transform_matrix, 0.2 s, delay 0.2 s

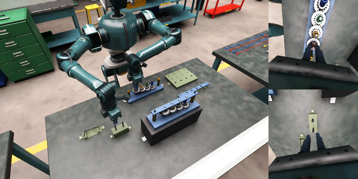R 588 -299 148, 0 -1 -100, 98 18 0, 20. L 389 -71 100, 0 2 -100, 100 -2 0, 16. Base. Camera 1007 -358 779, -64 28 -72, 46 89 -6
right matrix: -0.177 0.984 0.001 0.588 0.984 0.177 -0.007 -0.299 -0.007 -0.001 -1.000 0.148; gripper: 0.020
left matrix: 0.021 1.000 0.003 0.389 1.000 -0.021 0.015 -0.071 0.015 0.002 -1.000 0.100; gripper: 0.016
base: 0.000 0.000 0.000

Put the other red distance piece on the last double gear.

right matrix: -0.175 0.985 0.000 0.588 0.985 0.175 -0.006 -0.299 -0.006 -0.001 -1.000 0.148
left matrix: 0.021 1.000 0.003 0.389 1.000 -0.021 0.014 -0.071 0.015 0.003 -1.000 0.092; gripper: 0.000
